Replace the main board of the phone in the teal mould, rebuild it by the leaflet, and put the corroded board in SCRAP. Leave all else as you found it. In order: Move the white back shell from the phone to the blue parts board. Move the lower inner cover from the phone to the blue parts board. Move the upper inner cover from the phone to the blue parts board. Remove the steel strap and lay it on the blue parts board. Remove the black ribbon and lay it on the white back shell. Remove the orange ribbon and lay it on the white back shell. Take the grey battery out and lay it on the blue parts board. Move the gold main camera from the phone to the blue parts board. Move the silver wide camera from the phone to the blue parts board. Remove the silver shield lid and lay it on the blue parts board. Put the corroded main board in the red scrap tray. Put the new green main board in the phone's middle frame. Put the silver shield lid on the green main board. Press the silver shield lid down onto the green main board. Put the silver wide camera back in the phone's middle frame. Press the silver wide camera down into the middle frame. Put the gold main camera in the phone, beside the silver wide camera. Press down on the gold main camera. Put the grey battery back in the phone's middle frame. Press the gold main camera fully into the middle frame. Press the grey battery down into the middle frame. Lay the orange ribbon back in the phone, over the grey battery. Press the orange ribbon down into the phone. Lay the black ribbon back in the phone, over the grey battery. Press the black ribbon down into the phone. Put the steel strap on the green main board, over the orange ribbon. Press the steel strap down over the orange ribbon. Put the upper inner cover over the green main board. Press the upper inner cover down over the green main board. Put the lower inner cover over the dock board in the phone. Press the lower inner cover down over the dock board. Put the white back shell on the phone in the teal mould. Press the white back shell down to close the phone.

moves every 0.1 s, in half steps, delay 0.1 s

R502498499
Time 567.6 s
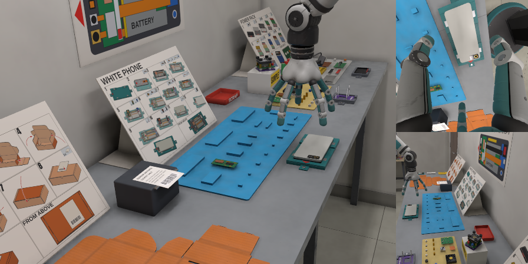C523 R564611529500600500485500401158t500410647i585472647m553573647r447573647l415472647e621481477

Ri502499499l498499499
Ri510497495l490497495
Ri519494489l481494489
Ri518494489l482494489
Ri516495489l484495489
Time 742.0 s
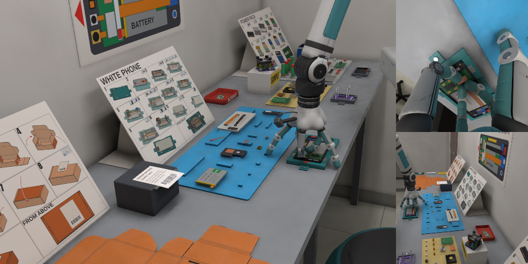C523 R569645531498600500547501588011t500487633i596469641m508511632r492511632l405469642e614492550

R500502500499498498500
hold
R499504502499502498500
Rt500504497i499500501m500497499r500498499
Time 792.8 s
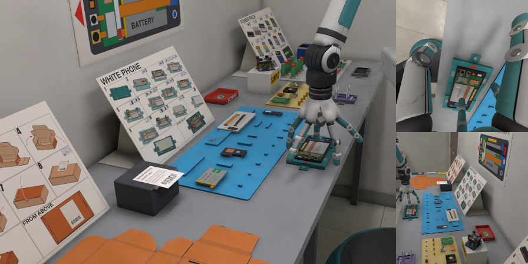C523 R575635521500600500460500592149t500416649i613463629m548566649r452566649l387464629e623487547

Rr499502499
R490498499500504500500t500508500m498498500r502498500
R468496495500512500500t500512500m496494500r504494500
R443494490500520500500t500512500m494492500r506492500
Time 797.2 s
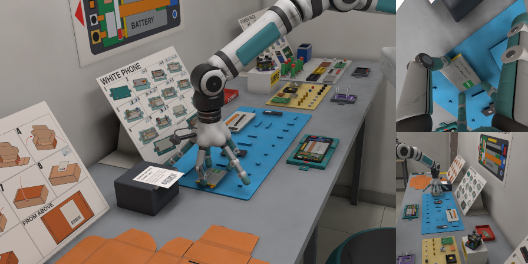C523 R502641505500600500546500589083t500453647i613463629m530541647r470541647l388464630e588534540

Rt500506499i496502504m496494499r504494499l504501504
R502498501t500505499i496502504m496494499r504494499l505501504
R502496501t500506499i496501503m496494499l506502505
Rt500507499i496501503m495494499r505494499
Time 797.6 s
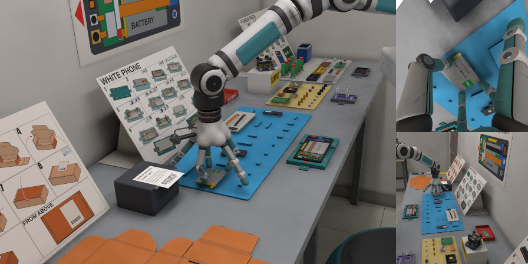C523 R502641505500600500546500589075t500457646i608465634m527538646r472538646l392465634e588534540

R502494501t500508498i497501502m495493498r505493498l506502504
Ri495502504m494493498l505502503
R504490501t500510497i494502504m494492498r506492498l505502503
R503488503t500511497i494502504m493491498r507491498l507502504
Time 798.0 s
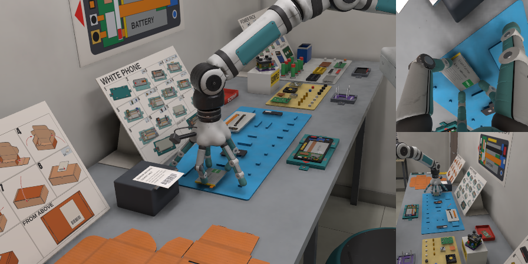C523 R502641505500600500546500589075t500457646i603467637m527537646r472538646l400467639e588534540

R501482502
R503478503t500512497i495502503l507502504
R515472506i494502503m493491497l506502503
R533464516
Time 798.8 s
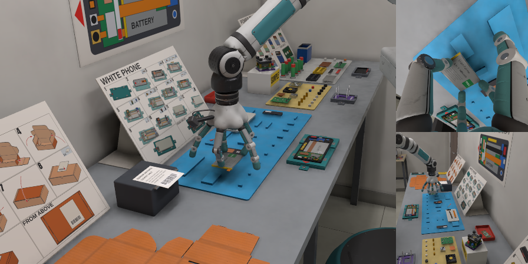C523 R516632512499600500546501589075t500457646i591470644m527537647r472538646l410471645e595516543

R608490550
R610492551
R612492553
R610492553
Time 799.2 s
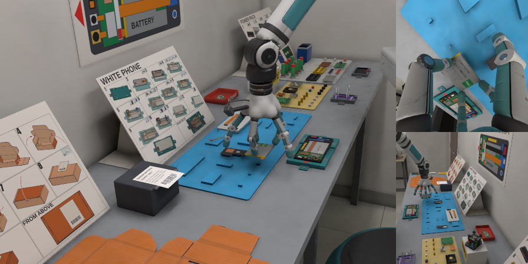C523 R539630522499600500546500589075t500457646i590471645m527537647r472538646l411471645e607499548

R610492553
R610492553
R606492550
R599492546
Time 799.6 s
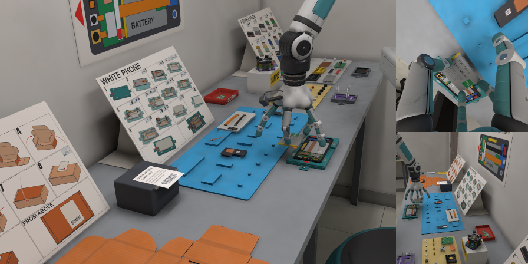C523 R563629534499600500546500589075t500457646i590471645m527537647r472538646l411471645e620486555

R586494540
R564500531
R540504520
R518504509
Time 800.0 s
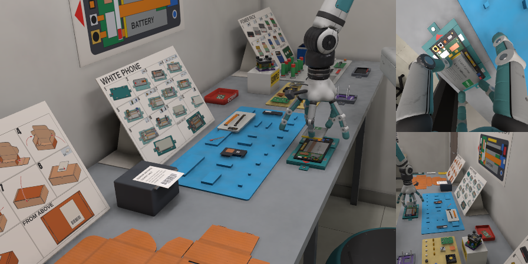C523 R579629541500600500546500589075t500457646i590471645m527537647r472538646l411471645e631480559

R505500504
hold
hold
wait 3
R501516502500502500500
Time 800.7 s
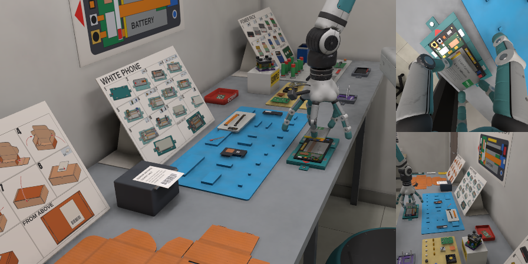C523 R581629542500600500546500589075t500457646i590471645m527537647r472538646l411471645e631480559

R503532505
R502538507
R501536504
R501526502
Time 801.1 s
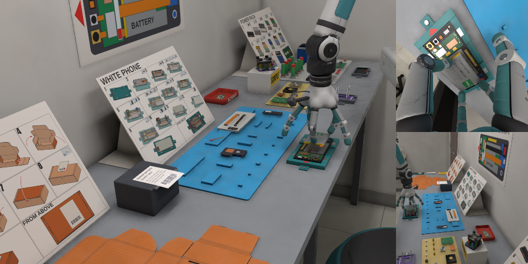C523 R581635543500600500547500588075t500457646i590471645m527537647r472538646l411471645e626482558

R501516502
R501510502
R502506501
R504502501500498500500
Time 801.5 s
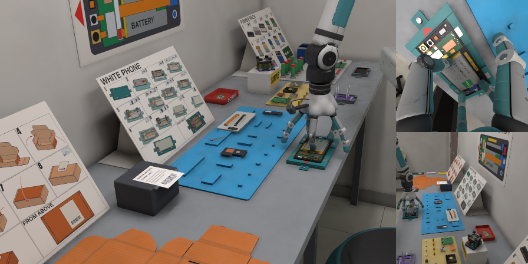C523 R580640543500600500547500588075t500457646i590471645m527537647r472538646l411471645e622485557

R503498503
R501498502500502500500
R499498502500504500500
R500498500500500500500
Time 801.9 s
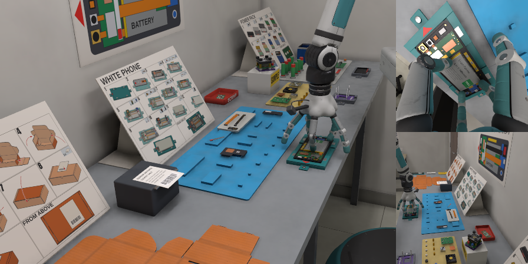C523 R581640543500600500547499588075t500457646i590471645m527537646r472537646l411471645e621485556

R501498498499496502500
R502498499499500502500
R504498501500504500500
R503498503500500500500
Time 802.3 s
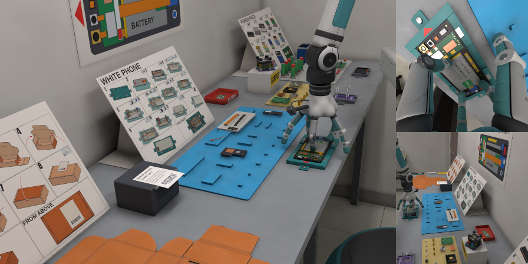C523 R581640543500600500547500588075t500457646i590471645m527538646r472538647l411471645e621485556

R503498505
R501498504500500500500
R499498502500502500500
R500498500
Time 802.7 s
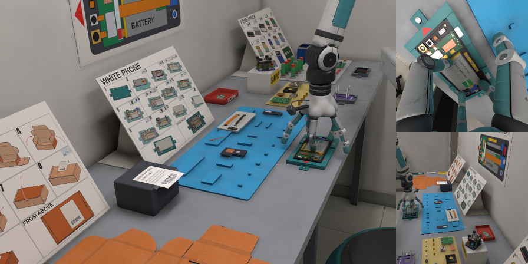C523 R581640543500600500547500588075t500457646i590471645m527537646r472538647l411471645e621485556

R501500498500498500500
R502500501
R504498501
R504498501500502500500
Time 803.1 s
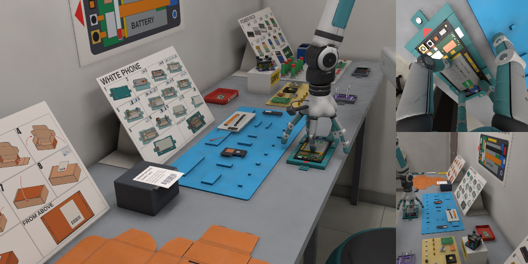C523 R580640543500600500546499589075t500457646i590471645m527537646r472538647l411471645e621485556

R501500502
hold
hold
hold
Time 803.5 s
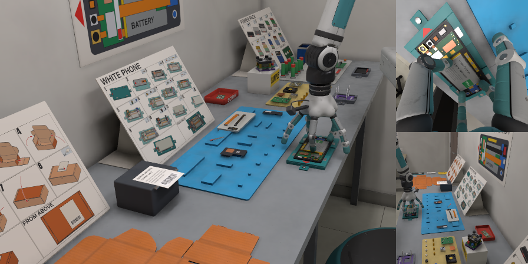C523 R580640543500600500547500588075t500457646i590471645m527537646r472538647l411471645e621485556

Rt500507498i506498497m495494498r505494498l494498497
Rt500498500i513496492m500500499r500500499l487496492
Rt500492500i517495489m503504500r497504500l480493487
Rt500491500i516495489m504505500l486495491
Rt500490501i513496490l490497493
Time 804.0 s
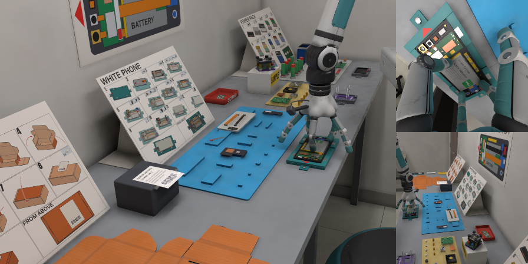C523 R581641543500600500547499588076t500455646i600467639m528538646r472538646l400468639e621485556

Rl494498495
Rt500499500m500501500r499502500
Rl497499497
Rr499502500
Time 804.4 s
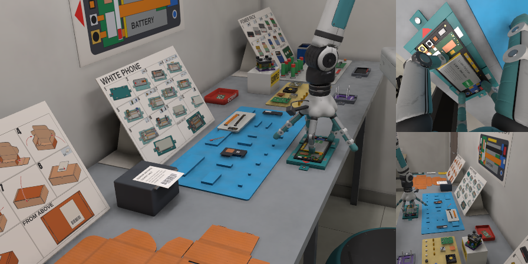C523 R580641543500600501547499588088t500447647i613463629m531542646r470542646l388464630e621486556

Rt500501500
R503492503
R503488503
R502490501r500499500
hold
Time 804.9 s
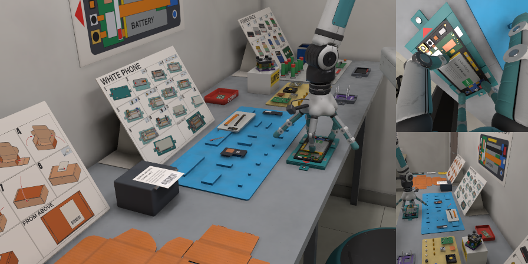C523 R581639543500600501547499588089t500448647i613463629m530542646r469543646l387463629e622485557

hold
hold
R502494501t500504500m498497500r502498500
R501488498t500505500m497496500r503496500
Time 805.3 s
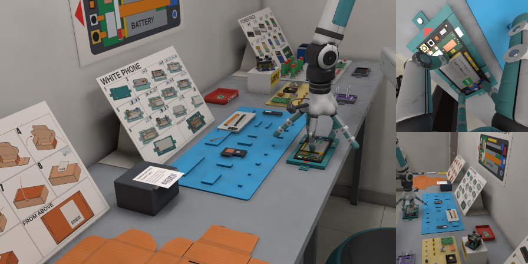C523 R581639543500600501547499588088t500448647i613463629m530542646r469542646l387463629e622485557

R498490491t500505500
R498494485t500505500m498496500r503496500
R497498482t500505500m498496500r503496500
R497498480t500505500m498496500r503496500
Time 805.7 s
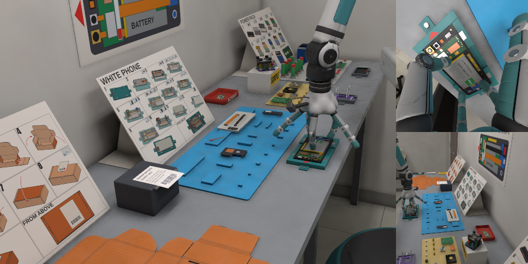C523 R580637540500600501547499588077t500454647i613463629m528538646r472538647l387463629e624484556

R497500482t500505500m497497500r503496500
R497498482t500505500m497497500r503496500
R497498482t500505500m497497500r503496500
R497498482t500505500m498497500r503496500
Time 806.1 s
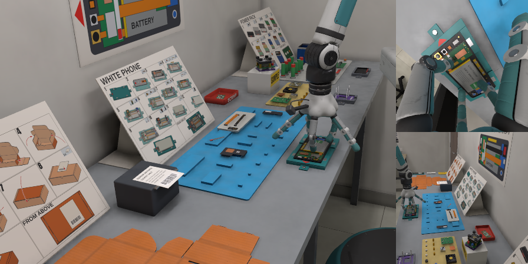C523 R579638536500600501547499588066t500461647i613463629m525534646r476533647l387463629e623485554

R497498482t500505500m498497500r503496500
R497498480t500505500m498497500r503496500
R497498480t500505500m498497500r503496500
R497498482t500505500m498497500r503496500
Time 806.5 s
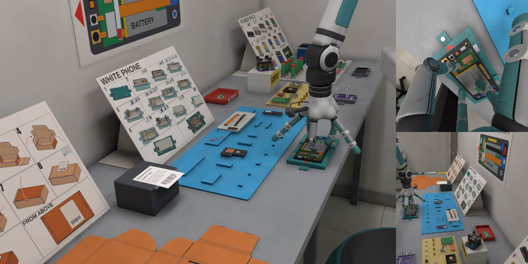C523 R578638531500600501547499588055t500467647i613463629m522531646r479529647l387463629e623486552

R497498482t500505500m498497500r503496500
R495498482t500505500m498497500r503496500
R495498482t500505500m498497500r503496500
R497498482t500505500m498497500r503496500
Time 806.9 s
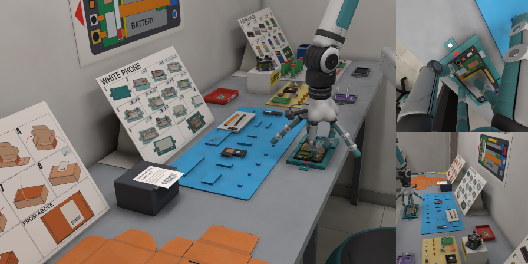C523 R576638527500600501547499588044t500473647i613463629m520527646r482524647l387463629e622487550

R499498483t500505500m498497500r503496500
R497500482t500505500m498497500r503496500
R496500484499498502500t500505500m498497501r503496500
R498502487t500505500m498497501r503496500
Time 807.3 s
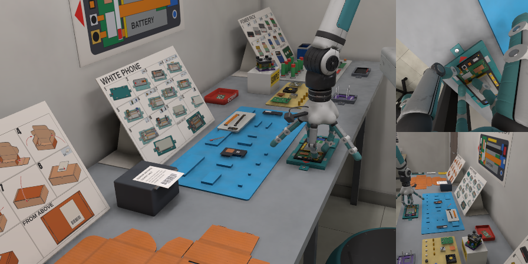C523 R575638523500600501547499588034t500479647i613463629m517524646r485520647l387463629e621488548

R500504492t500505500m497496500r503496500
R501504496t500505500m497495500r503496500
R501502498t500505500m497495500r503496500
R502500501t500505500m497496500r503496500
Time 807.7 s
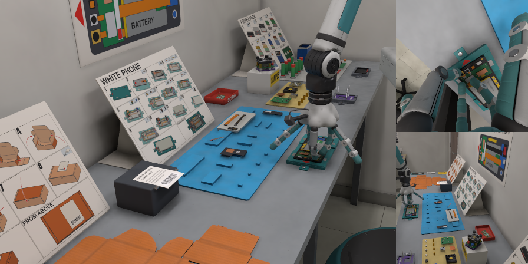C523 R575639521500600501546500589023t500485647i613463629m515520647r489515647l387463629e621488546

Rt500506500m496495500r504496500
Rt500506500m496495500r504495500
Rt500506500m496495500r504495500
Rt500505499m496495499r504495499
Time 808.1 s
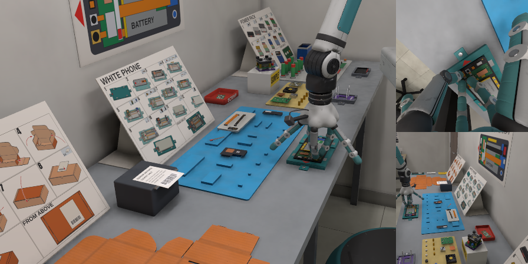C523 R575639521500600501546500589010t500492647i613463629m511515647r493511647l387463629e621489546

Rm496495499r504494500
Rm496495500r504494502
Rt500501500m497495500
R503498505m496495499
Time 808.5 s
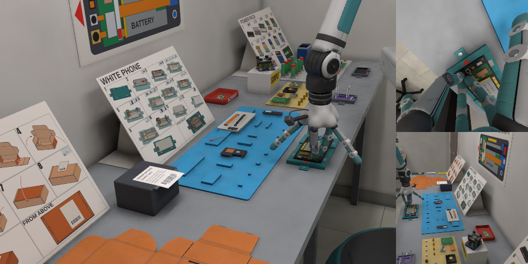C523 R575639521500600501546500589002t500495647i613463629m508510648r494507651l387463629e621489546

R506498508m494493501
R507500506t500505498i499500501m495496499r505495497l501500501
R503504503t500505497i496501504m496497496l504501504
R501506502
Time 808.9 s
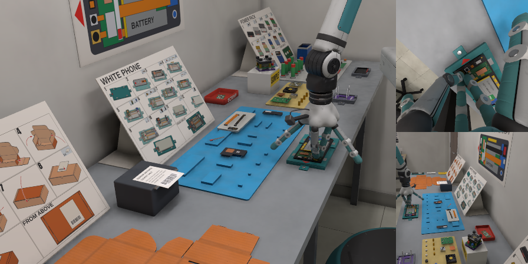C523 R575639522500600501546500589000t500494648i613463629m507506650r494505651l387463629e621488546

R501506502t500504498i498501502
R501508502t500515490i499500501m490489490r512486490l501501501
R503510503t500528477i497501502m482478479r521473478l502501502
R503510503t500534469i495502504m479473473r525468470l505502504
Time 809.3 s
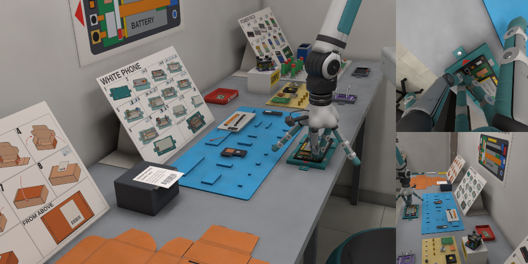C523 R575640521499600500546500589000t500496646i609464632m507506647r495504650l391465633e620489546

R503512503i494502505m479475474l506502505
R503514503i494502505l506502504
R503516505t500532471i494502505m480477475l505502504
Rt500530476i496501503m481479479r522471475
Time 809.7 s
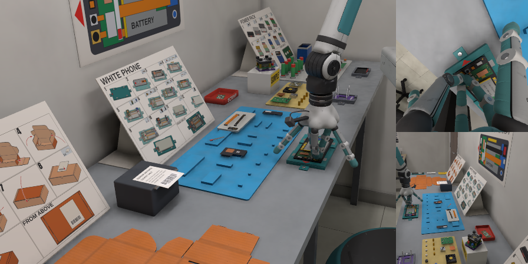C523 R575640521499600500546500589000t500497645i603467638m507504646r496504650l398467638e620489546

Rt500526480i499500501m483481482r520474479l504501502
Rt500523484i501500499m485484486r518478483l499499499
Rt500521485i502499498m486485486r517479484
Ri504499497m486485486r517479484l499500499
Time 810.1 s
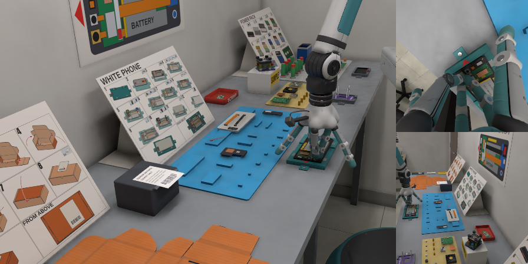C523 R575640521499600500546500589000t500497646i600468640m507505647r495504650l400468640e620489546

R503508505t500508492i506498495m492494492r508492494l498499498
R505498506t500484500i507498495m505512498r495509498l492498494
R505492512t500468503i512496490m517527503r484524498l489496491
R506486521t500468503m514523502r484525499l490497492
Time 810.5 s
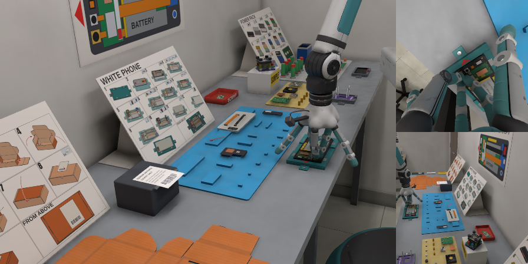C523 R575640522500600500546500589003t500490645i602467638m508508644r495505650l395466636e620489546

R509488532t500479500i507498494m512517501r485522498
R512492543i504499496
R513496548t500498499i503499497r496506498
R513496548
